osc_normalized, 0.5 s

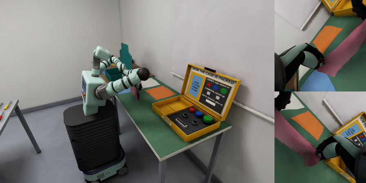R 436 -87 945, 0 -1 -100, 99 -13 0, 0, tips 13 38 103, 18 50 105, 4 52 105. L 462 84 945, 0 0 -100, -99 14 0, 0, tips 14 -36 102, 18 -49 104, 3 -48 104. Base. Camera -87 -1182 1556, 38 80 -46, 89 -45 -4

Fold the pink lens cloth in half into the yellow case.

[0.107, 0.213, -0.024, 0.004, -0.004, -0.212, 1.00, 0.000, 0.000, 0.000, 0.000, 0.000, 0.000, 0.000, 0.000, 0.000, 0.318, 0.157, -0.022, -0.002, -0.006, -0.219, 1.00, 0.000, 0.000, 0.000, 0.000, 0.000, 0.000, 0.000, 0.000, 0.000, 0.000, 0.000, 0.000]
